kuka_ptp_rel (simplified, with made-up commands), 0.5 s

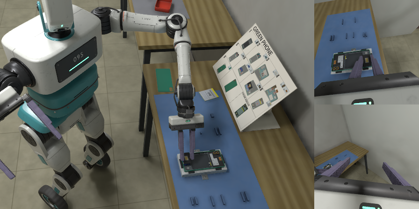R joints 11 85 53 133 -92 96 53, 387 -386 424, 87 -4 -49, -15 -97 -19, 128. L joints 96 33 -112 87 -91 34 12, 623 67 56, 43 -44 -79, -71 -71 1, 29. Torso joints 371. Base. Camera 814 -580 1102, -32 57 -75, 82 57 9

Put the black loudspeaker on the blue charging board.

R: PTP_REL {A1 -0.03, A2 0.03, A3 -0.04, A4 -0.02, A5 -0.02, A6 -0.05, A7 0.00}
L: PTP_REL {A1 -0.31, A2 -0.16, A3 0.00, A4 -0.25, A5 -0.19, A6 -0.20, A7 -0.44}
L: GRIP(27.0)
